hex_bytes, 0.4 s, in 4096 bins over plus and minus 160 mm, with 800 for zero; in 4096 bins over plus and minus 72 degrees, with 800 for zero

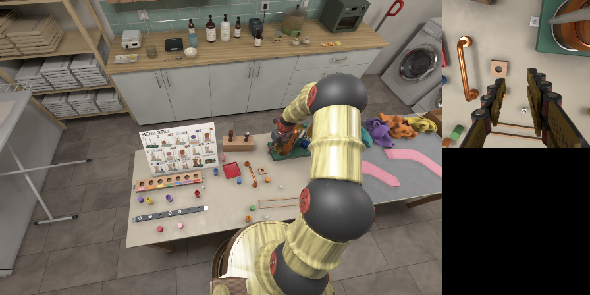R 301 899 549, 0 100 -1, 96 0 29, 31. Base. Camera 1895, 0 85 53, 100 0 0

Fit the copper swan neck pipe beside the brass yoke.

747429ADE7F77FB80EC41800800800
